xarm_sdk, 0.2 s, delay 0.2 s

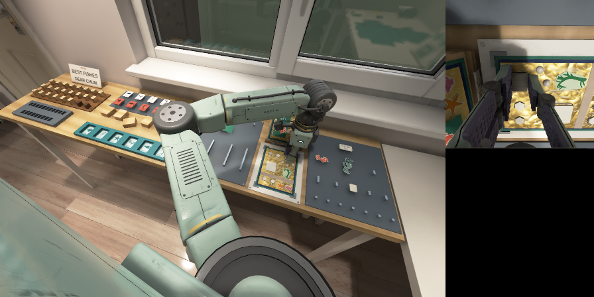R 695 7 20, 0 0 -100, -99 -15 1, 20. Base. Camera 224 36 550, 56 30 -77, 46 -89 0
arm.set_servo_cartesian([695.2, 7.1, 20.1, 179.7, -0.1, -81.4])
arm.set_gripper_position(140)
base.move(0.0, 0.0, 0.0)

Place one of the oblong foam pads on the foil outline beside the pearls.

arm.set_servo_cartesian([695.1, 7.1, 20.1, 179.7, -0.1, -81.5])
arm.set_gripper_position(191)
base.move(-0.1, 0.1, 0.0)
